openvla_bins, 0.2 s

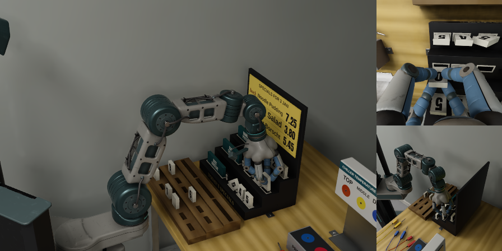R 253 167 1684, 24 83 50, 33 -55 77, 19, tips 0 -19 156, 19 0 157, 0 19 156, -19 0 156. Base. Camera 1101, 0 -87 -49

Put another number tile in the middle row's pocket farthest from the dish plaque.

127 129 129 128 129 129 7 128 128 128 128 128 128 128 128 128 128 128 128 128 128 128
